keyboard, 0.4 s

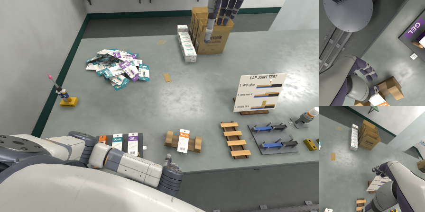R 151 217 441, 0 100 0, 40 0 92, 96, tips 15 -12 123, 21 106 124, 4 106 125, -13 107 122, -28 104 102. L 42 711 233, 13 44 89, 4 -90 44, 14, tips 15 -32 124, 23 -61 125, 6 -61 125, -10 -40 66, -22 -39 60. Base. Camera 799, 0 80 60, 100 0 0

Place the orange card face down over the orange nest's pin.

L> d51 f28 w8 k1 e4 j1
